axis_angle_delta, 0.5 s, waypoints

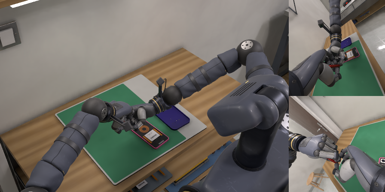R 472 30 928, -43 88 -20, 90 40 -17, 0, tips 18 36 106, 19 54 108, 7 45 63, -10 42 57, -21 38 54. L 483 25 934, 7 -13 -99, -23 96 -14, 3, tips 17 -34 107, 18 -60 108, 6 -44 66, -10 -42 60, -22 -41 54. Base. Camera -147 547 1796, 54 -52 -66, -68 -73 2

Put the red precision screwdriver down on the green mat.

right position: 0.0 0.0 0.0; gripper: 0.0; thumb: 0.1 0.5 -0.2; index: 0.1 -0.5 -0.3; middle: 0.0 0.0 0.0; ring: 0.0 0.0 -0.1; little: 0.1 0.0 0.0
left position: 0.0 0.0 0.0; gripper: 1.8; thumb: 0.0 1.2 0.0; index: -0.1 -0.7 0.0; middle: 0.0 0.0 0.8; ring: 0.0 0.2 0.5; little: 0.0 0.0 0.3
base: 0.0 0.0 0.0
